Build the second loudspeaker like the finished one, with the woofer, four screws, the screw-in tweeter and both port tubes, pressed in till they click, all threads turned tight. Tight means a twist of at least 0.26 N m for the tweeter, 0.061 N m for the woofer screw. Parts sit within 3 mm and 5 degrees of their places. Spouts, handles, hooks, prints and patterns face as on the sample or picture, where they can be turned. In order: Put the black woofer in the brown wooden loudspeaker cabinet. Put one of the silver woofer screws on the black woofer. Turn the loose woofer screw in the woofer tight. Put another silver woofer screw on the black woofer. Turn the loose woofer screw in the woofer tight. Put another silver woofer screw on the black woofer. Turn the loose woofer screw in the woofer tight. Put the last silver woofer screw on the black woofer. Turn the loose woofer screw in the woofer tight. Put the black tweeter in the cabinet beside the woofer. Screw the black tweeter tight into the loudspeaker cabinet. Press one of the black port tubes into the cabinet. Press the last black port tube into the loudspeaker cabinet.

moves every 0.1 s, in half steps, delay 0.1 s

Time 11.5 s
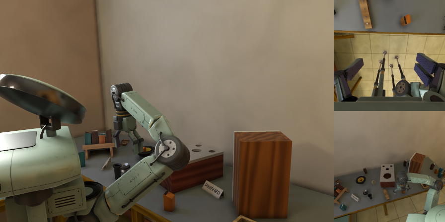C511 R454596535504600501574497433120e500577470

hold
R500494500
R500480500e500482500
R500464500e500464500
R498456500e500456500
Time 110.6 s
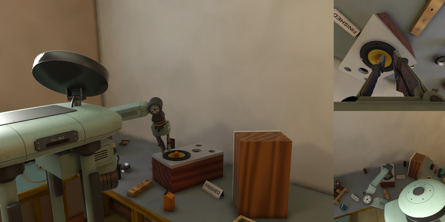C511 R492619600518595526402514516020e396583589

R430502484488426486500
R426504483484424487500
R426512483481426491500
R432524484479428492500
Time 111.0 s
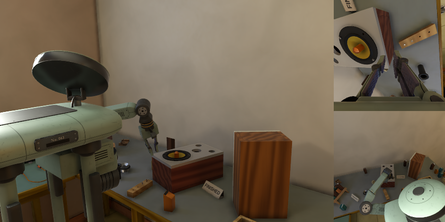C511 R476620596514596526412524460020e381581579

R440540486476428496500
R445554487474428500500
R459572489473428502500
R475586492475430504500e492528511
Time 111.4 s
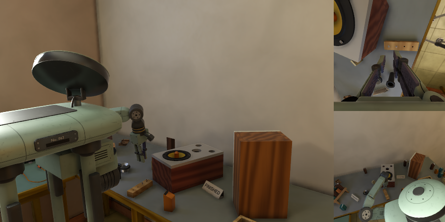C511 R463630593505599514448514416020e372581572

R489586496479440505500e504542527
R496578499485456504500
R498558500491474503500
R500536498498490500500
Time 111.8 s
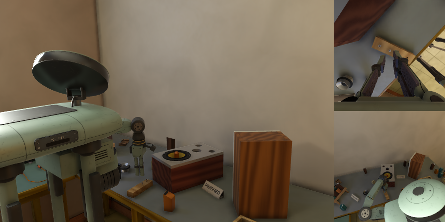C511 R460648592500600500485500401020e372588575

R500516498
R500506500
hold
hold
R500510500500500500496
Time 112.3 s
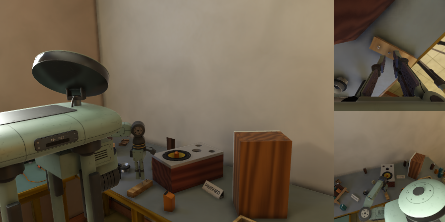C511 R460651592500600500487500401020e371589576

R500522500
R500528500
R500526500
R500520500
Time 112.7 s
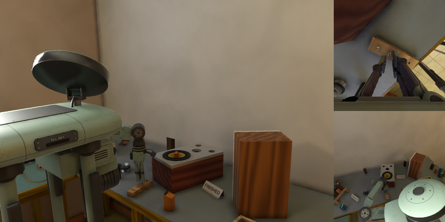C511 R460655592500600500487500401016e371591576

R500514500
R500508500
hold
hold
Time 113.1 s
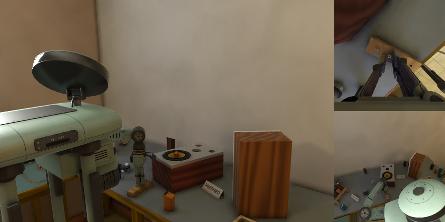C511 R460658592500600500487500401016e371593577

R500500500500500500484
hold
hold
hold
hold
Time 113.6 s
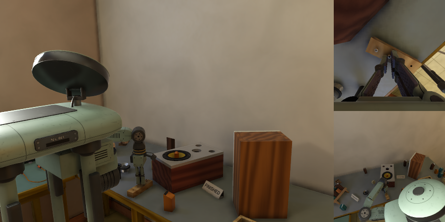C511 R460658592500600500487500401008e371593577

hold
hold
hold
hold
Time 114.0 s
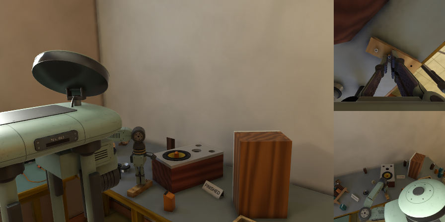C511 R460658592500600500487500401007e371593577

hold
R500486500
R500468500500496500500
R500448500500478500500
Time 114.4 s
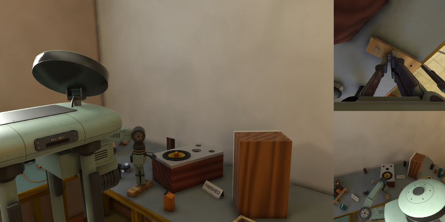C511 R460657592500600500487500401007e371592577

R500434500500460500500
R500424500500444502500e506464489
R500418500500432502500e507472493
R504422501500426500500e509480497
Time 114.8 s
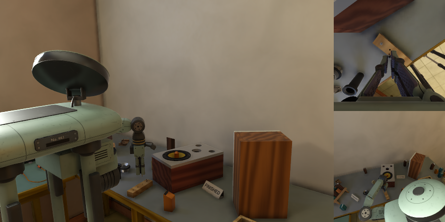C511 R460644592500600500514500401007e372585574

R506430501500424500500e513476498
R514438500498426500500e519478505
R522442500500428500500e527492521
R530450501500426500500e534494526
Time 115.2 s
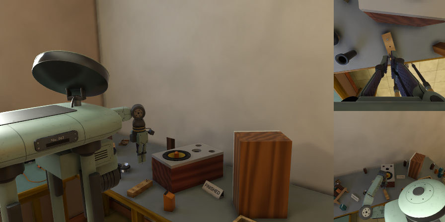C511 R462628592500600500565500424007e375580574

R540458503500426500500e542490527
R548466502500428500500e550490531
R555476501500426500500e553482525
R559486502500424500500e553484523
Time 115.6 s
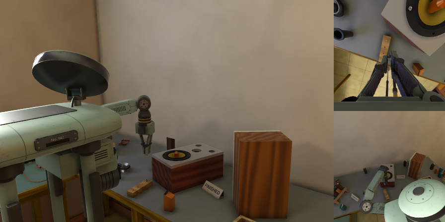C511 R470618593500600500595500469007e384578580

R559492502500428498500e553486521
R562496503500428498500e555488522
R567498501500426500500e563492525
R575500503502424500500e570502530
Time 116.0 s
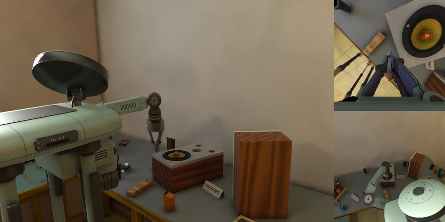C511 R483616593500600499597500524007e396574585

R577502503502426498500e574510531
R573514502500434498500e567514526
R560528502500446498500e554506515
R538532500500466498500
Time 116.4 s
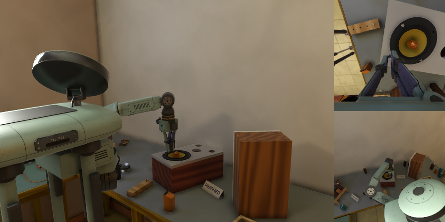C511 R500617593500600500571500571007e412575591

R514528500500486498500
R502516500500496500500
R500506500
hold
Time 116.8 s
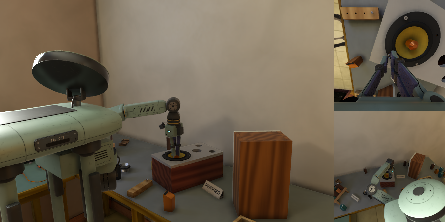C511 R505622594500600500558500581007e416576592

hold
hold
hold
R500508500
R500514500
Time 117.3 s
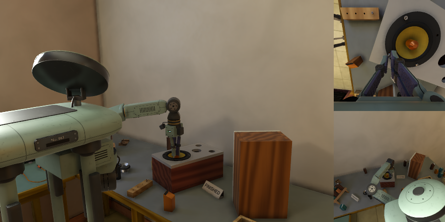C511 R505622594500600500558500581007e416576592

R500516500
R500514500
R500512500
R500512502
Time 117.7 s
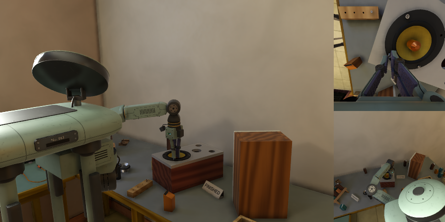C511 R505626594500600500558500581007e416577593

R500510502
R500510500
hold
hold
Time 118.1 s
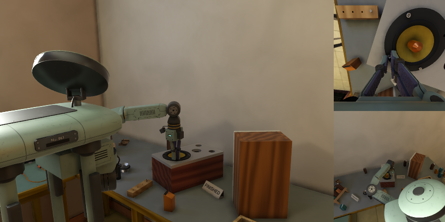C511 R505628594500600500558500581007e415578593

R498504500500546500500
R496504497500592500500
R494504497500610500500
R494504499500612500500e503548519
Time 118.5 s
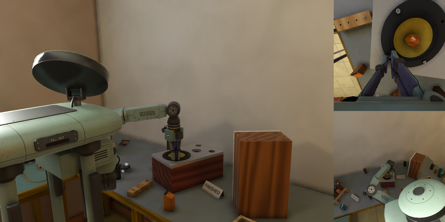C511 R504628593500600500582500558007e415581594

R494504501500612500500
R494504501500610500500e495512503
R493504503500612500500e494500499
R493504503500614502500e492496497
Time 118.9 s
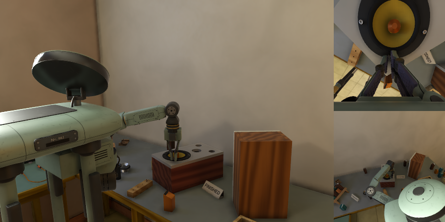C511 R503628593500600500598500479007e415588597

R495504505500612502500e496502499
R497504506500614502500e496498499
R497504508500612500500
R499504508500612500500e498500500
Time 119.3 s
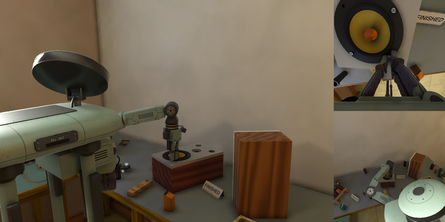C511 R502628594500600500549500413007e415588597

R501504508500612500500e500500500
R501504506500610500500e501490496
R503504507500610500500
R503504507502610500500e504496499
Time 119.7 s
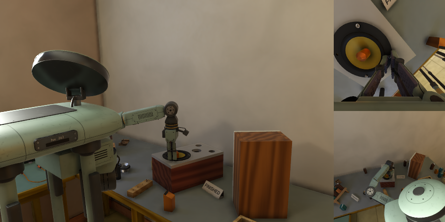C511 R502628595500600499468500405007e414588596

R505504505502612500500e504498501
R505504505500612500500e504500501
R506504503500612500500e506502501
R506504501500610500500e508506503
